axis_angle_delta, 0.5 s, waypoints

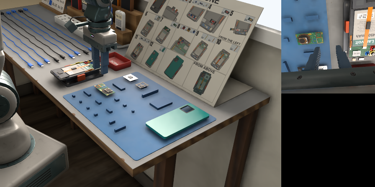R 383 -72 58, 0 1 -100, 31 95 1, 34. Camera -329 -668 509, 73 46 -50, 55 -84 3

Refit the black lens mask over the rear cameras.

position: 5.4 -10.1 -1.7; rotation: -0.91 -0.42 -0.03 0.3
